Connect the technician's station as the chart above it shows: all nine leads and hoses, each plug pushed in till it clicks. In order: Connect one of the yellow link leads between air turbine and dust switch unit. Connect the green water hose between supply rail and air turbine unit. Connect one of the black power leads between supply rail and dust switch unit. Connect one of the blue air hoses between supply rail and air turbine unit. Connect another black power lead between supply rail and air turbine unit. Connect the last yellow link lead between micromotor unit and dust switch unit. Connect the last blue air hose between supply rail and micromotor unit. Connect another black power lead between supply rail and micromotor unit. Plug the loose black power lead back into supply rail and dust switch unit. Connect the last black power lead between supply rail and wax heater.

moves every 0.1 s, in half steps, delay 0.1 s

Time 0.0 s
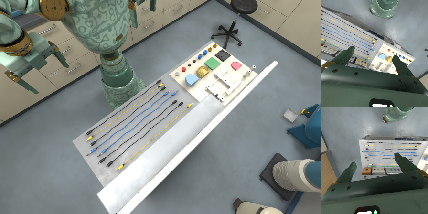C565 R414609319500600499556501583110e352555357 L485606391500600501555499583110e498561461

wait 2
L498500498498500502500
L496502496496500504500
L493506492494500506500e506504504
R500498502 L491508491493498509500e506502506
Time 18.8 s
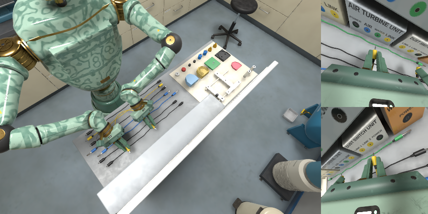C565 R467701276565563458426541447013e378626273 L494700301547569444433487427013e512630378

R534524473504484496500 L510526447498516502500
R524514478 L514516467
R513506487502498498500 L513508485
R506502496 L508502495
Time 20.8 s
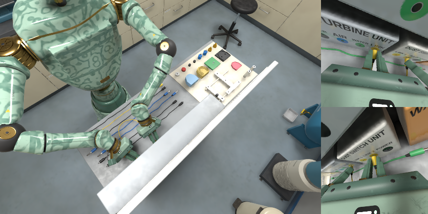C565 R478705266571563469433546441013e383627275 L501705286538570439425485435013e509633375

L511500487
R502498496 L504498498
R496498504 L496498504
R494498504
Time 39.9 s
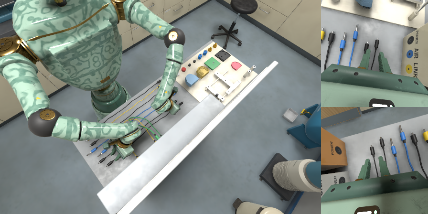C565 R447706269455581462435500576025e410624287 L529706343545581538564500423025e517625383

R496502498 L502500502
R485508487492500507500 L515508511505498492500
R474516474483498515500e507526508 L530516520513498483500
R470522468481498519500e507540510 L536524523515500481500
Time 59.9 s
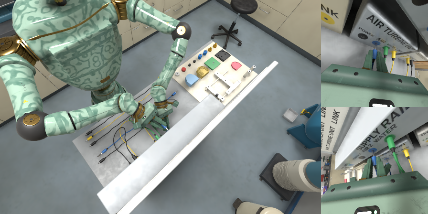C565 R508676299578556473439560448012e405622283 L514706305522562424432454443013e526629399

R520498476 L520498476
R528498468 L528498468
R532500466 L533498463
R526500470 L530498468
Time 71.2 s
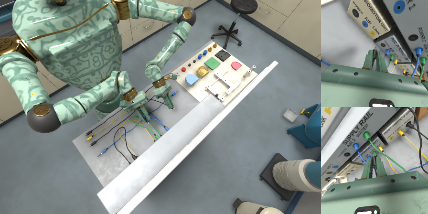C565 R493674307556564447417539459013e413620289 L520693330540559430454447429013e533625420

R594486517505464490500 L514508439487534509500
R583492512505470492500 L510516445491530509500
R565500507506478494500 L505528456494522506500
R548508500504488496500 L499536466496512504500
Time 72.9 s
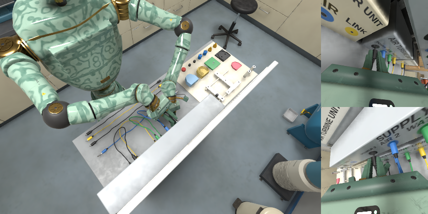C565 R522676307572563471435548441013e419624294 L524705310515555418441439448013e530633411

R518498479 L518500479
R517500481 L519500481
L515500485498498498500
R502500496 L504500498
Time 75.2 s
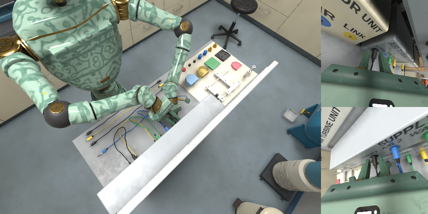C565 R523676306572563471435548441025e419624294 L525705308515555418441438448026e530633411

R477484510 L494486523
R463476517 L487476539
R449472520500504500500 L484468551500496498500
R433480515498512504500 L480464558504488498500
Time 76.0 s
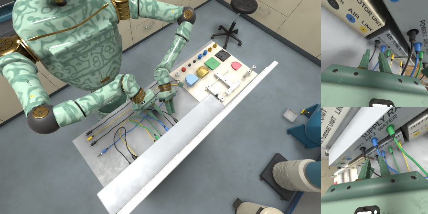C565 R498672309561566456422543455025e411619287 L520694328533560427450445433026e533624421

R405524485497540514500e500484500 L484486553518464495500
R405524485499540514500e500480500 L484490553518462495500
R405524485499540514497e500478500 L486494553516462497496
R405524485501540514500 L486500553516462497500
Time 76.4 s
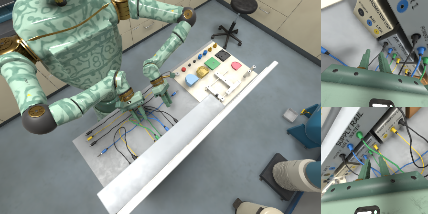C565 R478677306541570442409535477022e411616287 L517692339551566445468455417022e532624417

R403524485501540514500 L486500553518462499500
R405522485501540514500 L484500551518462501500
R405524485503540514500 L484498549516462501500
R407524487505540514500 L484498549516464501500e486488453
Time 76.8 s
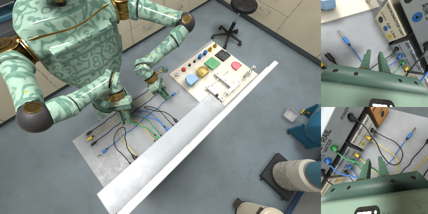C565 R459682303518574435404527504022e410611287 L514693350563571469492465406022e531626410

R409524487505540514500 L481498548516462503500
R413526488505540514500 L479498546516462505500
R415528490507540512500 L479502546517462507500
R419532494507540512500 L477508546517462507500
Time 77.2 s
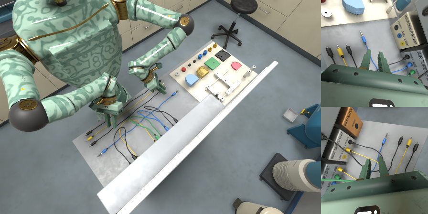C565 R441687301494577436407518531022e408608286 L510693360565576494518476405022e528621401

R423536496509540511500 L475512542515462507500
R432542497509538511500e483526485 L473522540515462509500
R438546499511538509500 L471530538515462511500
R442550500511538509500 L471538538515462511500
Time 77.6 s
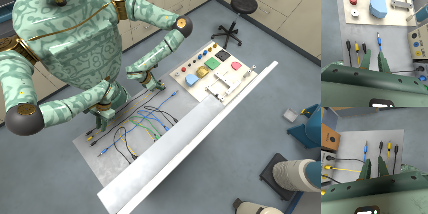C565 R426696301472580446418509556022e405612283 L505697368559579518544488411022e525620394

R446550502511536509500 L471542536513464511500
R456546503509532507500 L474540530509468511500
R468536502506524504500 L480532522507476510500
R480522503504514502500 L487520515504486506500
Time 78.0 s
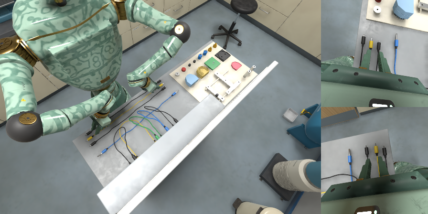C565 R417706301457581459432501573022e401619281 L500705374546581536564498423022e524624392

R492510503 L492508507502494502500
R498502500502502500500
hold
R500498500
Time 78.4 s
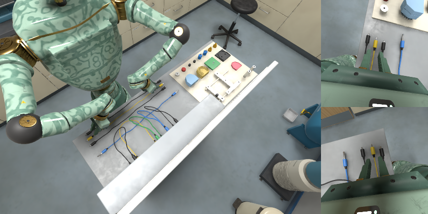C565 R416707301456581462434500576022e400620280 L499706375545581539566500425022e523625392

hold
R498500498498500502500 L504502504500500498500
R485506485491498509500 L517510515505498492500e498508498
R474514474483498517500 L528518524513496485500e496516494
R470520470481500517500e521522512 L532524528515496483500
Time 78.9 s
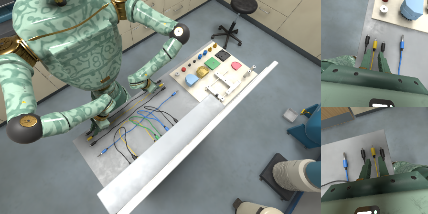C565 R414708299453578458434500575022e402621281 L501708377547578541566499425022e523627392

R474522474483500515500e511530507 L528524524513498485500
R481522483e496536500 L517524517
R489520493e488532497 L509520509
R496512498 L504512506
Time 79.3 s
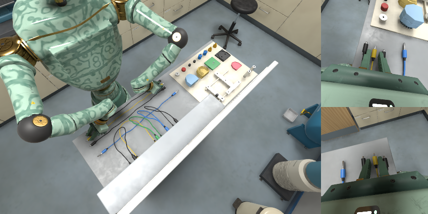C565 R409713294446569452434501575022e402628282 L506713381553570547567499426022e522631391

hold
hold
R500500500500500500478 L498500500500500500479
hold
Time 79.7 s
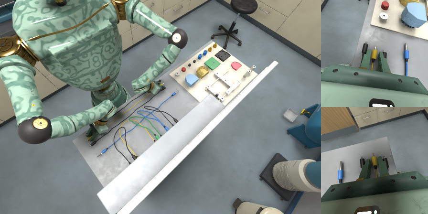C565 R409714294446569452434501575022e401628282 L507714382553571547567499426022e522632391

hold
hold
hold
hold
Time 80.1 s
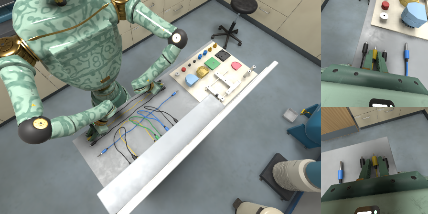C565 R409714294446569452434501575012e402628282 L506714382553570548567499426013e522632391

hold
hold
R502490504 L498492498
R506480506 L496480494
R513462509500494500500 L495462490500506500500
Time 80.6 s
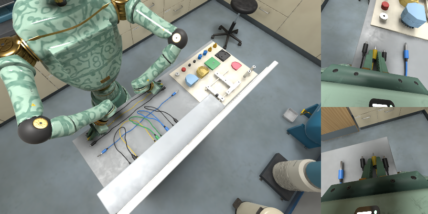C565 R410712295446569452434501575012e402627282 L506712381553571547567499426013e522630391

R521448510500486502500 L497448488500514500500
R531434508500476502500 L507434485500524500500
R536428505500468504500 L517426485500532500500
R540430503502464504500e511452509 L523430484500536498500e512450521
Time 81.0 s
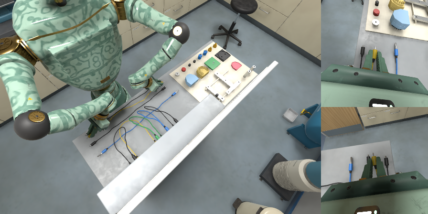C565 R416699296454569444423500563012e406616284 L507700378559571538555499416013e523619391

R544438501502462504500 L525436480502538498500
R550448498500460504500 L526446476502540498500
R554458498500460504500 L526458472500540498500
R558468500500460504500 L528472468500540498500
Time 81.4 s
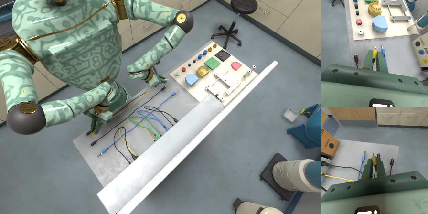C565 R426688296470569434408497539012e407609285 L512688373568570520529499404013e526613397

R562476499500460504500 L527482464500540498500
R568482499500460504500e504516500 L527492460500540500500e522536551
R572486501500460504500e504526500 L529498454500540500500
R578488502500460504500e504530500 L531506452500540500500
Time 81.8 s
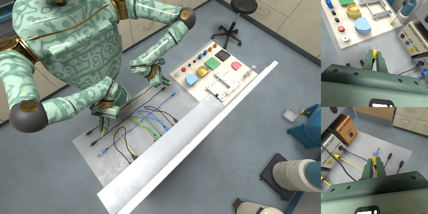C565 R440684296487569428401493512012e409611286 L518686365571570500501500400013e530618407

R581488504500460502500e502536498 L530508448498540498500
R580492502500458502500 L530512448498540498500
R580496498498458502500 L530514444498540500500
R580502494498460502500 L530514442498542500500
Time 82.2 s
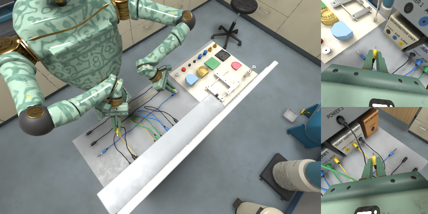C565 R457682296506568427402490482012e409620285 L525688353569570480472499404013e532626416

R577508488498460502500 L530516442498542500500
R575518478498458502500 L530516442500542500500
R568528471498458502500 L530516442500540502500
R563540463500460500500 L528516442498540502500
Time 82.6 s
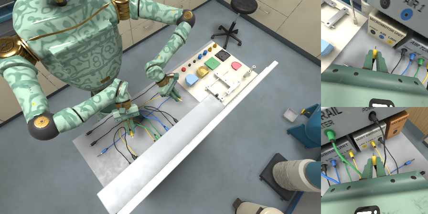C565 R473686291524568431411487456012e406632285 L531691341560570461446500416013e533628420

R559546460500460500500 L526518446498540502500
R547550458498466500500 L521524452498534500500e500498498
R531552462498474500500 L513532457498524500500
R514552467500484500500 L503540466500514502500
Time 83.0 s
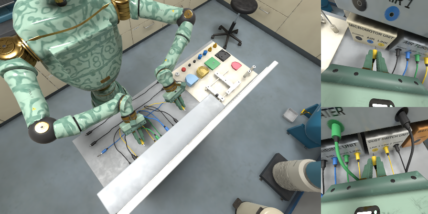C565 R483696283538568437424485437012e402638284 L536696330550569447428499431013e533628420

R500550472 L496544472500506502500
R495540480 L493538480
R495528486 L493528486
R495516492 L497516492
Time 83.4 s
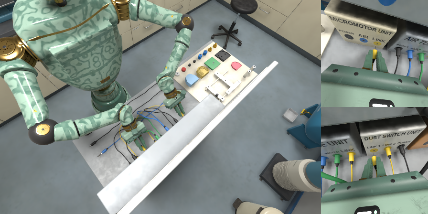C565 R483704278540568439426485435012e400641284 L535704326548569446426499433013e531632415

hold
hold
R500500500
R500500500
hold
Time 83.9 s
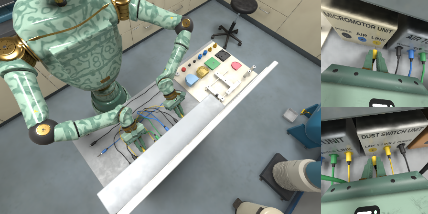C565 R483705278540568439426485435012e400641284 L535705325548569446426499433013e531633414

hold
R504500496502502498500 L504500494
R509500491 L509500487500502500500
R513500485 L513500483
R515498485 L513500483
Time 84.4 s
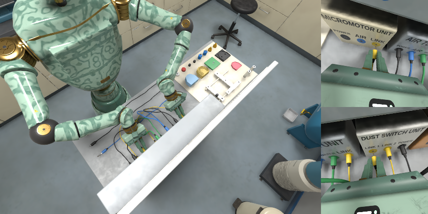C565 R484706276540568439425486435012e400642284 L537705323547569446425499434013e531633413

R509498489 L507500489
hold
R504498496500500498500
hold
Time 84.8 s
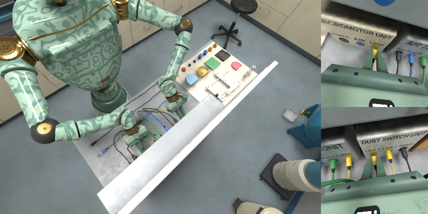C565 R485706275540568439425487435013e401641284 L538705322547570446425499434013e531632412

hold
hold
R507498491 L507500491
R513498485 L513500485
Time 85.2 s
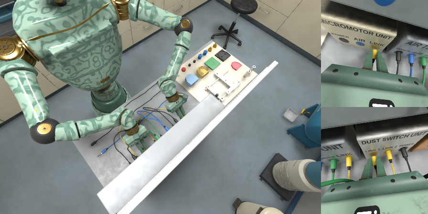C565 R485706275540569439425487435013e401641284 L538705322547570446425499434013e531632412

R517498481 L517500481
R517498481 L517500481
R517500481
R513500485 L511500487
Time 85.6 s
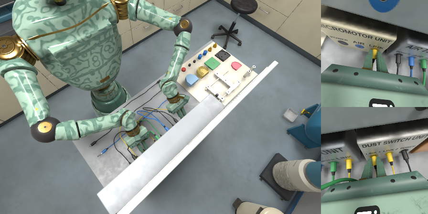C565 R487706273540569440425487435013e402641285 L539705320547570446425499433013e530632410

R502498496 L502500496
R496498502 L496498502
R494498504 L494498504
hold
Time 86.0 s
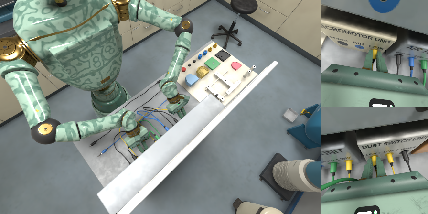C565 R487706273541568439425487435013e401641284 L539705320547570446425499434013e531632411

hold
R498498502500500500500 L498498502
hold
hold
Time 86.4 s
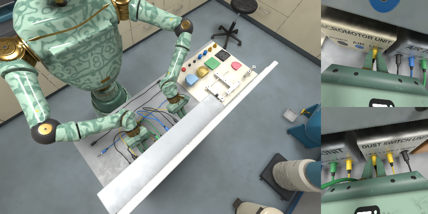C565 R487706273541568439425487435013e401641284 L539705320547569446425499434013e530633411

hold
R498498502 L498498502
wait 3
R498498502500500500513 L498498502500500500513
hold
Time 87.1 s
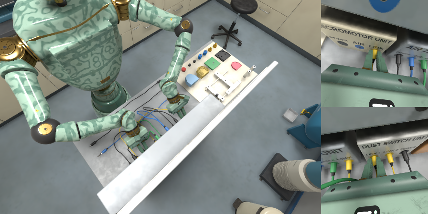C565 R487706273541568439425487435013e401641284 L539705320547569446425499434013e530633411

hold
hold
hold
R496494504 L496494504
R491488511 L489488511
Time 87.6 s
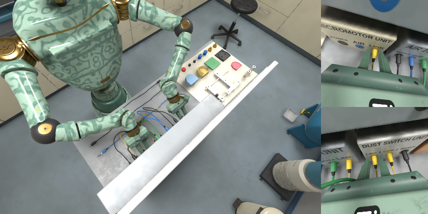C565 R486706273541568439425487435026e401641284 L539705320547569446425499434026e530632412

R482476521500502500500 L482476521
R470466530 L474466534500498500500
R459460537502510500500 L473462546502490500500
R451458542502518502500 L474466552502482500500
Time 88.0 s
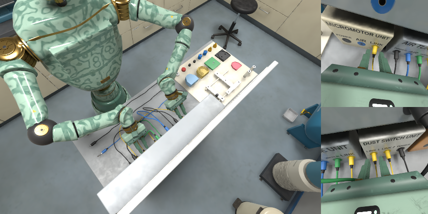C565 R482700278541568439425487436026e398639282 L535700326548569446426499433026e532630417

R451458540504528502500 L476470550502474502500
R455460537506536500500 L479474546502466504500
R454464533506540500500e525486508 L483478543502460504500
R454470527506542500500 L485484539502458504500
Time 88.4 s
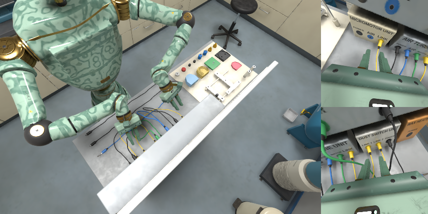C565 R472692287528570435413490452026e400638283 L531694336556571458441498419026e532629418

R455478521506542500500 L486490533502460502500e493494466
R455486515506542500500 L486494529502458504500
R452492508504540500500 L488498525502458504500
R450498502504542500500 L490500523502458504500
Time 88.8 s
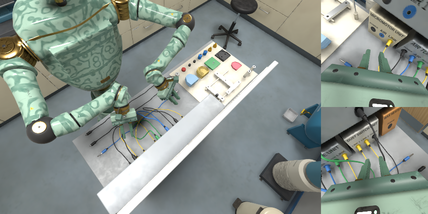C565 R463688291509573432403493478026e404632283 L528692343563574476467498406026e531628411

R448502496506542500500 L490500521502460504500
R447504492506542498500 L488498521502460504500
R445504490506542498500 L488498521502460504500
R447506488504542498500 L490498521500460504500
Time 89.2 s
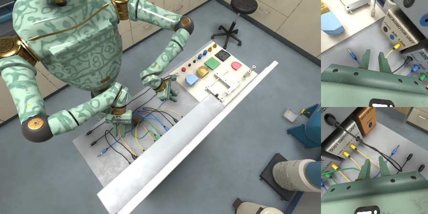C565 R451688290490576436401495510026e403626282 L525692348565576498499499400026e529626404

R449510488504542496500 L490500523500458504500
R453512489504540496500 L488502523500458504500
R459518489504540496500 L486506523500460504500
R465524491504540496500 L486514523498460504500
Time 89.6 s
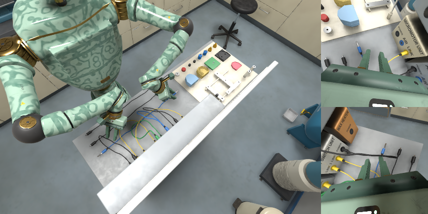C565 R442690288476578442406497535026e401622281 L523693352561578515525499403026e527623399

R475532494504540496500e492518497 L488524523498460504500
R483540493504540496500 L488534523498460506500
R491548493502538496500 L488544523498462506500
R496552494502536496500 L488548521498464504500
